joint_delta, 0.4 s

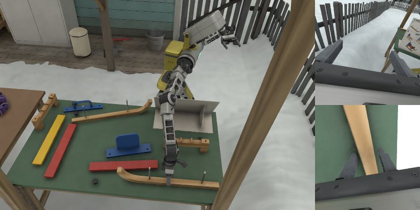R joints 56 91 -104 40 -53 46 -77, 182 -817 34, 8 -28 -96, 28 -91 29, 50. L joints -21 40 59 108 124 -90 121, 317 404 265, 59 -78 -19, -80 -60 -3, 110. Torso joints 333. Base. Camera 354 -1517 1318, -24 68 -69, 93 36 2

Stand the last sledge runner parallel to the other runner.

R481481482480544487481500 B500500500
